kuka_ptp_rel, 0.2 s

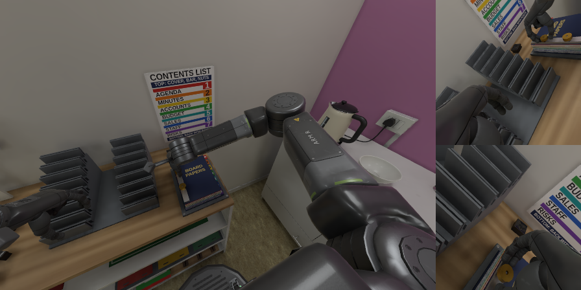R joints 95 25 -110 104 50 -63 86, 495 -38 79, 0 -1 -100, 99 15 -1, 33, tips 15 23 124, 24 70 125, 6 71 125, -10 40 66, -22 39 59. L joints 119 79 -120 131 76 -50 26, 379 259 162, 0 0 -100, -86 50 0, 62, tips 15 -8 124, 24 -85 125, 6 -85 125, -10 -41 66, -21 -39 60. Torso joints 329. Base. Camera 77 -33 578, 67 -31 -67, -41 -91 1

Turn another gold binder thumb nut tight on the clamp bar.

R: PTP_REL {A1 2.68, A2 3.18, A3 -2.87, A4 -1.78, A5 8.85, A6 15.71, A7 -23.99}
R: GRIP(32.8)
L: PTP_REL {A1 0.48, A2 0.19, A3 0.29, A4 0.05, A5 0.66, A6 -0.46, A7 -0.35}
L: GRIP(62.1)
SET_torso({t1 -3.2})
